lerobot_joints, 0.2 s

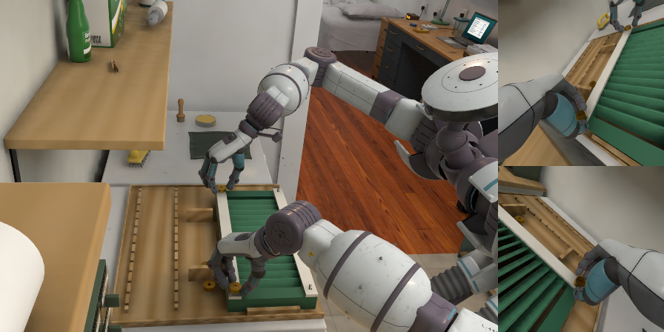R joints 145 56 -103 119 68 -63 56, 743 -169 80, 4 0 -100, 97 24 4, 29, tips 21 34 153, 33 82 155, 9 83 155. L joints 123 65 -77 112 87 -62 8, 742 245 80, 2 -2 -100, -78 63 -3, 24, tips 22 -36 152, 34 -79 154, 9 -83 154. Torso joints 269. Base. Camera 873 1059 825, -14 -87 -48, -99 12 7
{"right_j1.pos": 144.9, "right_j2.pos": 56.0, "right_j3.pos": -102.6, "right_j4.pos": 118.9, "right_j5.pos": 67.9, "right_j6.pos": -63.0, "right_j7.pos": 56.3, "right_grip.pos": 24, "right_thumb_x.pos": 21.0, "right_thumb_y.pos": 33.7, "right_thumb_z.pos": 153.0, "right_index_x.pos": 33.3, "right_index_y.pos": 82.3, "right_index_z.pos": 154.5, "right_middle_x.pos": 8.9, "right_middle_y.pos": 83.4, "right_middle_z.pos": 155.1, "left_j1.pos": 123.2, "left_j2.pos": 65.0, "left_j3.pos": -76.6, "left_j4.pos": 111.5, "left_j5.pos": 87.0, "left_j6.pos": -61.6, "left_j7.pos": 8.4, "left_grip.pos": 20, "left_thumb_x.pos": 21.9, "left_thumb_y.pos": -36.4, "left_thumb_z.pos": 151.8, "left_index_x.pos": 33.8, "left_index_y.pos": -78.6, "left_index_z.pos": 154.0, "left_middle_x.pos": 9.0, "left_middle_y.pos": -82.9, "left_middle_z.pos": 154.1, "t1.pos": 268.8, "forward.pos": 0.0, "left.pos": 0.0, "turn_left.pos": 0.0}

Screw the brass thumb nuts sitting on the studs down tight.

{"right_j1.pos": 143.8, "right_j2.pos": 58.2, "right_j3.pos": -101.9, "right_j4.pos": 115.2, "right_j5.pos": 80.5, "right_j6.pos": -53.0, "right_j7.pos": 31.0, "right_grip.pos": 25, "right_thumb_x.pos": 21.0, "right_thumb_y.pos": 32.8, "right_thumb_z.pos": 153.0, "right_index_x.pos": 33.3, "right_index_y.pos": 83.3, "right_index_z.pos": 154.5, "right_middle_x.pos": 8.9, "right_middle_y.pos": 83.4, "right_middle_z.pos": 154.1, "left_j1.pos": 124.4, "left_j2.pos": 64.6, "left_j3.pos": -77.9, "left_j4.pos": 116.4, "left_j5.pos": 72.7, "left_j6.pos": -66.1, "left_j7.pos": 33.1, "left_grip.pos": 22, "left_thumb_x.pos": 21.9, "left_thumb_y.pos": -34.6, "left_thumb_z.pos": 152.9, "left_index_x.pos": 33.8, "left_index_y.pos": -81.4, "left_index_z.pos": 154.0, "left_middle_x.pos": 9.1, "left_middle_y.pos": -82.6, "left_middle_z.pos": 154.1, "t1.pos": 269.1, "forward.pos": -0.1, "left.pos": 0.1, "turn_left.pos": 0.0}
